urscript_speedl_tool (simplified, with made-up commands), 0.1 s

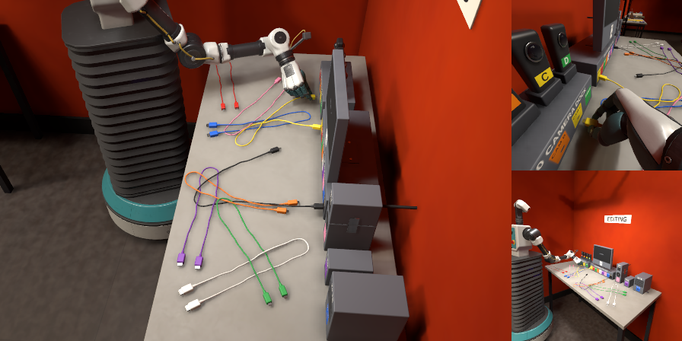R 190 1053 1341, 56 83 -4, -7 -1 -100, 4, tips 15 32 124, 16 57 126, 6 45 63, -10 43 56, -22 42 51. Base. Camera 1089, 0 73 68, 100 0 0

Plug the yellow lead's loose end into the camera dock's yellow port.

speedl(in_tool([0.000, 0.000, 0.000, 0.00, 0.00, 0.00]), a=5)
rq_move(255)
set_thumb([0.000, 0.000, 0.000])
set_index([0.000, 0.000, 0.000])
set_middle([0.000, 0.000, 0.000])
set_ring([0.000, 0.000, 0.000])
set_little([0.000, 0.000, 0.000])
set_base([0.000, 0.000, 0.00])
